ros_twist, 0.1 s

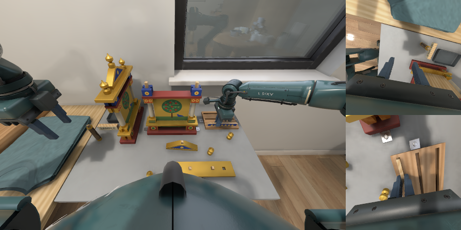R 500 -233 32, 0 0 -100, 100 0 0, 7. L 317 328 231, 0 0 -100, 100 1 0, 48. Base. Head 0 46. Camera 110 0 492, 70 0 -72, 0 -100 0

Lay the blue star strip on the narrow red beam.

right_twist: {linear: {x: 0.000, y: 0.000, z: 0.030}, angular: {x: 0.00, y: 0.00, z: 0.00}}
right_gripper: {position: 0.000}
left_twist: {linear: {x: 0.000, y: 0.000, z: 0.000}, angular: {x: 0.00, y: 0.00, z: 0.00}}
left_gripper: {position: 0.048}
cmd_vel: {linear: {x: 0.000, y: 0.000}, angular: {z: 0.00}}
head: {pan: 0.00, tilt: 0.00}
